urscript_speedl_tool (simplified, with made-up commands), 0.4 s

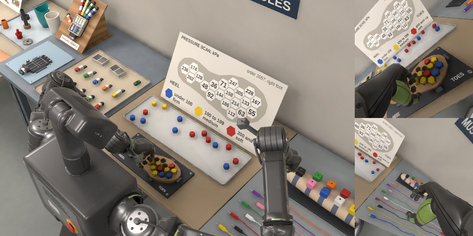R 229 1014 767, -15 98 -11, 70 18 69, 38, tips 15 21 124, 24 73 125, 6 73 125, -10 40 66, -21 39 59. L -174 1327 1069, 1 100 0, -72 1 -70, 18, tips 15 -23 125, 15 -69 125, 6 -43 74, -10 -40 66, -22 -39 59. Base. Camera 1373, -3 71 70, 100 4 0

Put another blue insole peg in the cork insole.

right: speedl(in_tool([0.001, 0.003, 0.000, 0.00, 0.00, 0.00]), a=5)
right: rq_move(155)
right: set_thumb([0.000, 0.000, 0.000])
right: set_index([0.000, 0.000, 0.000])
right: set_middle([0.000, 0.000, 0.000])
right: set_ring([0.000, 0.000, 0.000])
right: set_little([0.000, 0.000, 0.000])
left: speedl(in_tool([-0.019, -0.069, -0.036, 0.00, -0.01, 0.10]), a=5)
left: rq_move(203)
left: set_thumb([0.000, 0.000, 0.000])
left: set_index([0.000, 0.012, -0.002])
left: set_middle([0.000, 0.000, 0.000])
left: set_ring([0.000, 0.000, 0.000])
left: set_little([0.000, 0.000, 0.000])
set_base([0.000, 0.000, 0.000])
